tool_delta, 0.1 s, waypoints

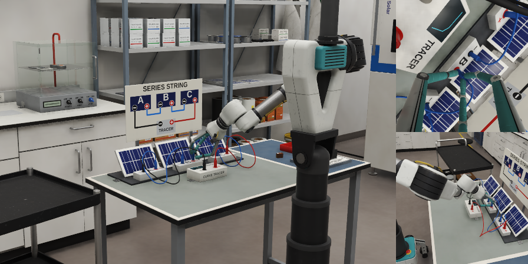R -9 616 2353, -55 72 42, -60 -69 40, 14, tips 0 -17 199, 7 8 198, -8 8 198. Base. Camera 687, 0 22 98, 100 -1 0

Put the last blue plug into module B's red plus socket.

R501479512501500501486t500499500i488491495m513491495 B500500500
